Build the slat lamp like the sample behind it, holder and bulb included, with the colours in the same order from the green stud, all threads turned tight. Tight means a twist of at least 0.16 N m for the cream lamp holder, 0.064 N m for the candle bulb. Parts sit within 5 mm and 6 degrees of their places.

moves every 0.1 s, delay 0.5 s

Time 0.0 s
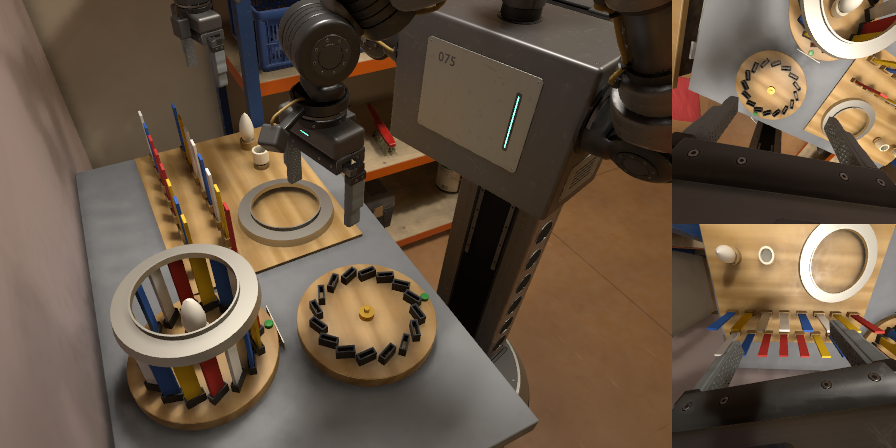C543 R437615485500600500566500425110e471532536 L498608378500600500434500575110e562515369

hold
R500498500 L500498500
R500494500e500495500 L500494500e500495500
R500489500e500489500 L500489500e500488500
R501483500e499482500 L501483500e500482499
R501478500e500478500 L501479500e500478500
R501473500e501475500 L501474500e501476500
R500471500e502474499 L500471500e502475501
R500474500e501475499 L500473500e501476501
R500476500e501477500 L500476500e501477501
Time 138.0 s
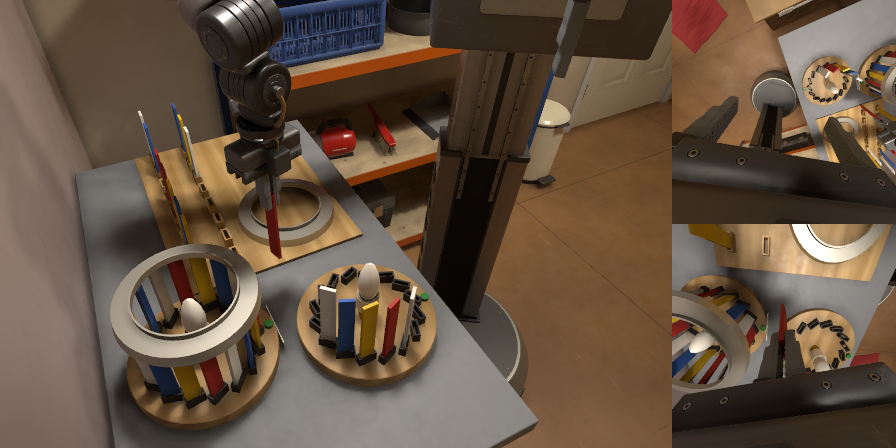C543 R478632401500600500570500572005e434544441 L574557365500600500401500514110e629464400

R508522490
R501513498
hold
hold
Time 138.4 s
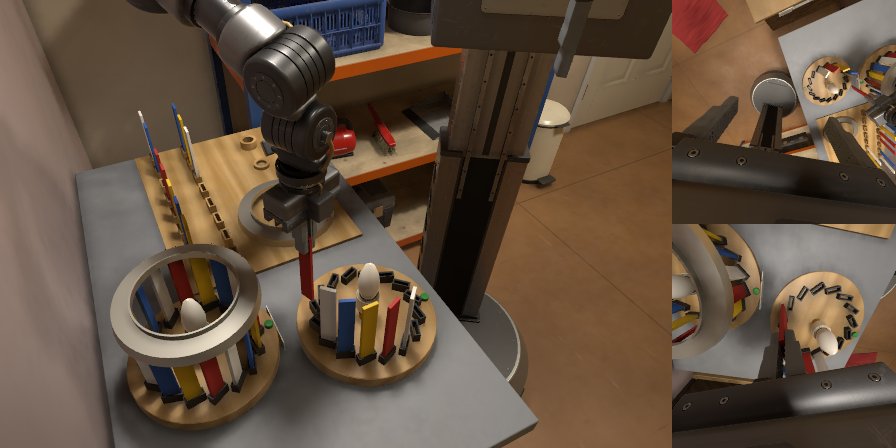C543 R492638381499600500566500575005e447542415 L575557365500600500401500514110e629464400

hold
hold
R501500500
R502501499
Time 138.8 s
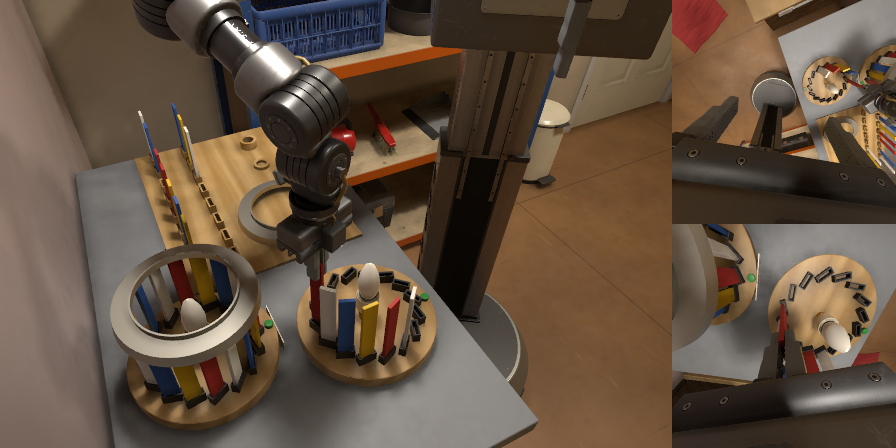C543 R495645377500600500565500576005e453548409 L574557365500600500401500514110e629464400

R502503499
R501504499
R500505500
R500505500
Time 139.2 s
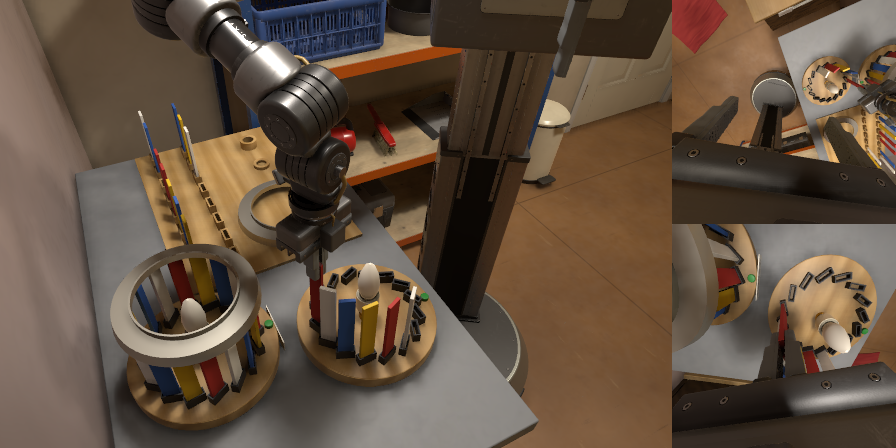C543 R495645377500600500565500576005e452548409 L574557365500600500401500514110e629464400

R500505501
R500505501
R501507501
R500509500
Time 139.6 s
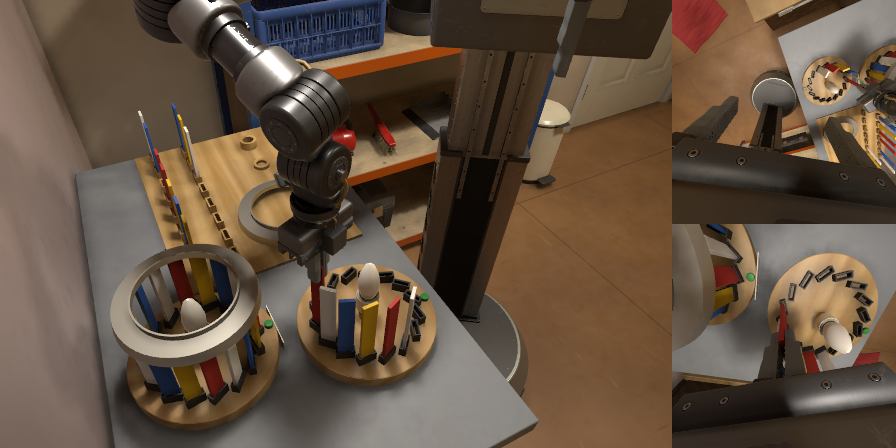C543 R495647377500600500565500576005e453549408 L574557365500600500401500514110e629464400

R500500499
hold
hold
hold
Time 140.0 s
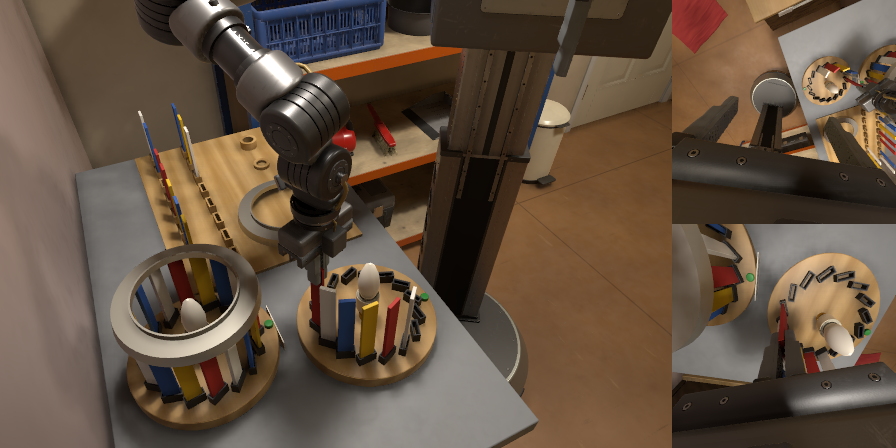C543 R495648377499600500565501576005e453549408 L575556365500600500401500514110e629464400

hold
hold
R501501501
R500503500
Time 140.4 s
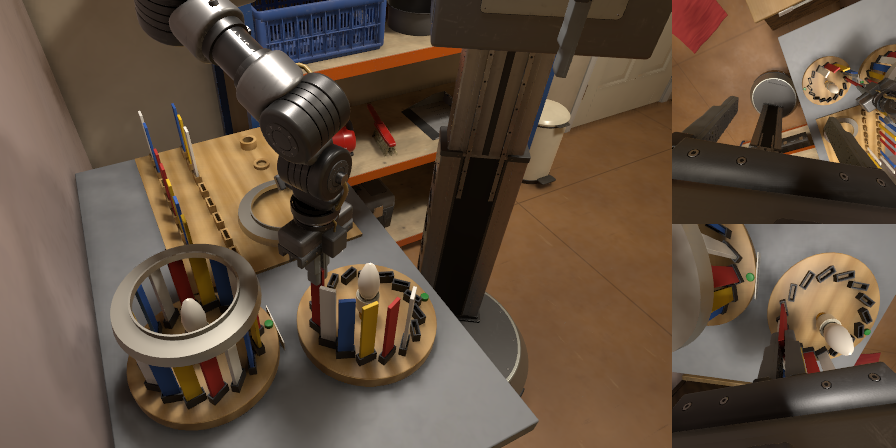C543 R495648377500600501565500576005e453550408 L574557365500600500401500514110e629464400

R500506500
R500507500
R501506500
R501505500
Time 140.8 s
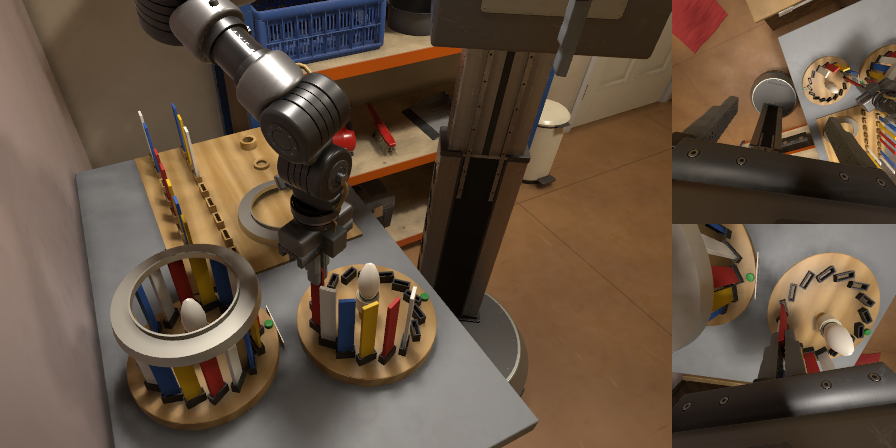C543 R495648377499600500565500576005e453550408 L575556365500600500401500514110e629464400

R501505500
R500505500
R500505500499500499515
hold
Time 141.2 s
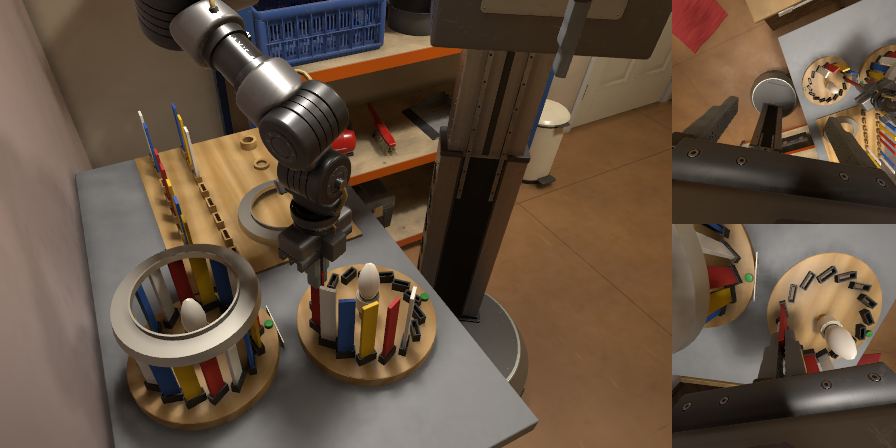C543 R495650377500600500565500576005e453551408 L574557365500600500401500514110e630464400

hold
hold
hold
hold
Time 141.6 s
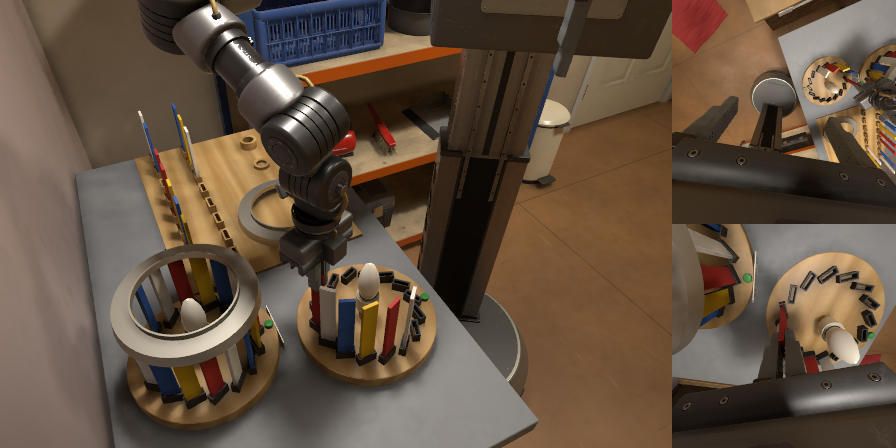C543 R496652377499600500565500576005e454552408 L574557365500600500401500514110e629464400

hold
hold
R500500500
hold
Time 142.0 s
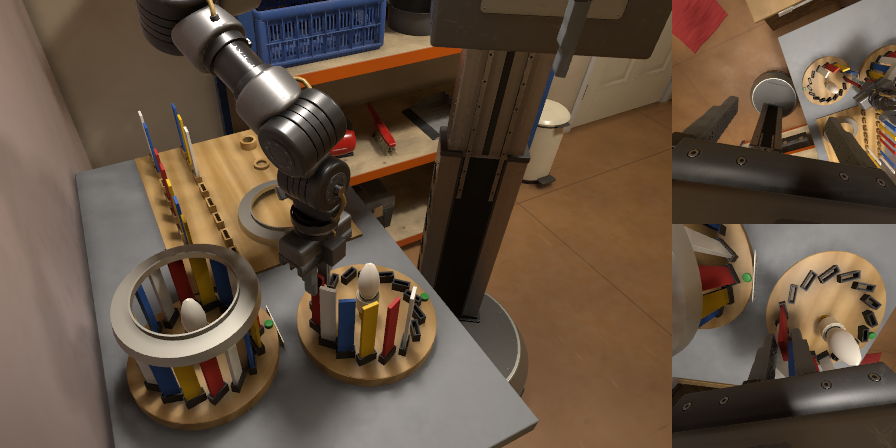C543 R495652377500600500565500576020e453553409 L574557365500600500401500514110e629464400

R500496500
R500486500
R499476501
R497469504
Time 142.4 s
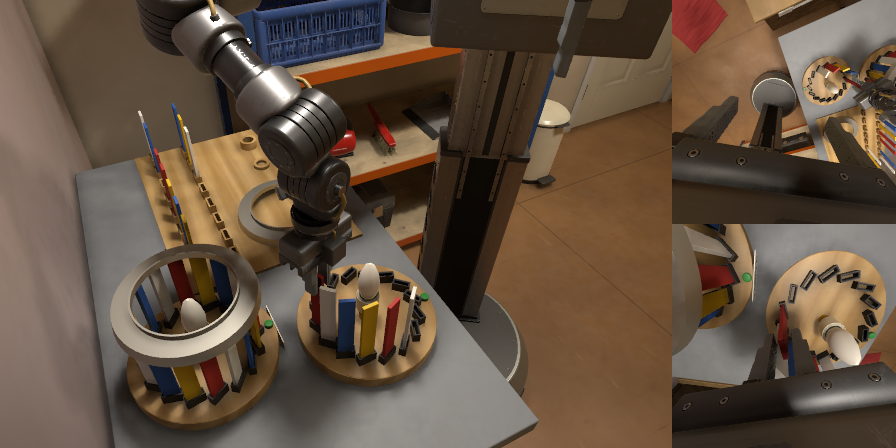C543 R496652377500600500565500576020e453553409 L574557365500600500401500514110e629464400

R492468510
R482471521501502500500
R472477533501503500500e474482535
R463482543500504500500
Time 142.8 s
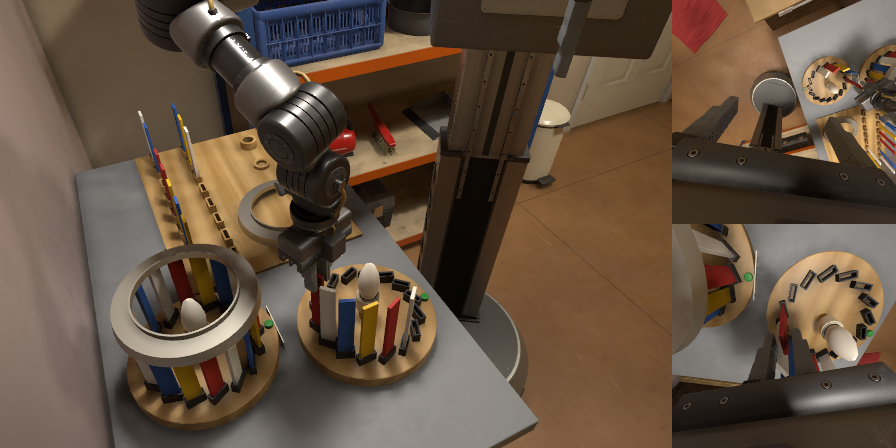C543 R495649377500600500565500576020e453552409 L574557365500600500401500514110e629464400

R458487548500505500500
R455491550501505500500
R456494550501505500500
R456498551500506500500
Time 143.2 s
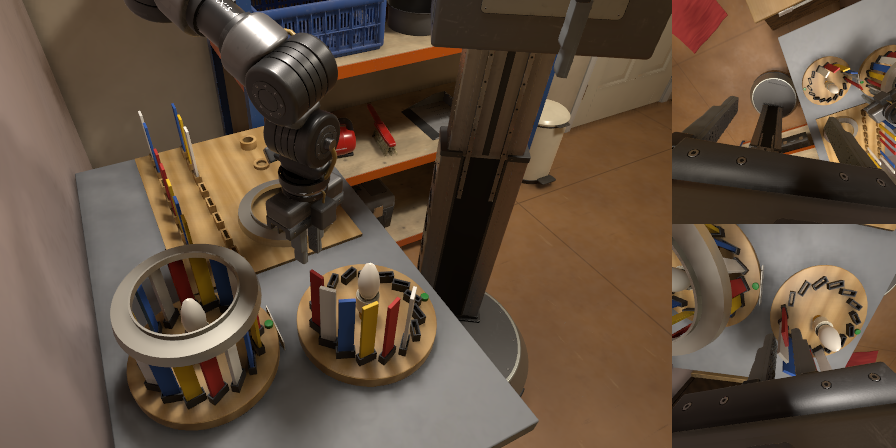C543 R490637382500600500566500575020e448544414 L575557365500600500401500514110e629464400

R457500550500507501500
R456500550501507501500
R456500550501506500500
R455500551500506500500
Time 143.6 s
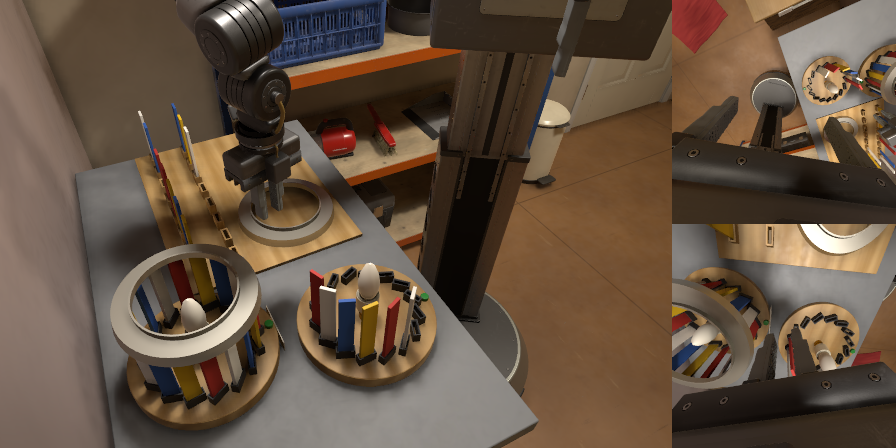C543 R473632402500600500571500570020e435541437 L574556365500600500401500514110e630464400

R456500551500507500500
R456500550500507500500e512492560
R457500549500507500500e514480549 Le500498499
R456499550500506501500e515474542
